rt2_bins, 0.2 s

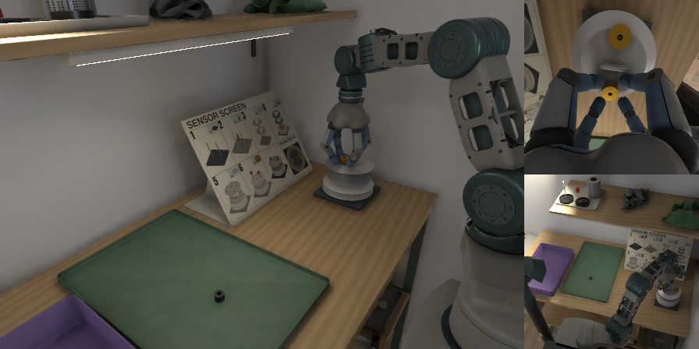R 477 -341 136, 0 0 -100, -79 62 0, 38, tips 0 -28 157, 28 0 157, 0 29 157, -28 0 157. Base. Camera 119 498 532, 55 -71 -45, -80 -60 -3

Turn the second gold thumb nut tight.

0 128 128 128 128 128 123 209 128 131 128 124 128 128 128 124 128 131 128 128 128 128 128
